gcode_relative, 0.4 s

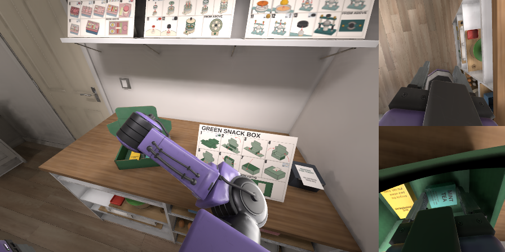R 566 -404 18, -1 0 -100, -79 -61 0, 77. L 484 112 166, 34 0 -94, -1 -100 0, 60. Base. Head -59 36. Camera 96 -75 619, 42 -69 -59, -86 -52 0

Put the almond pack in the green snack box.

T1 G91 G1 X-2.6 Y-1.5 Z58.3
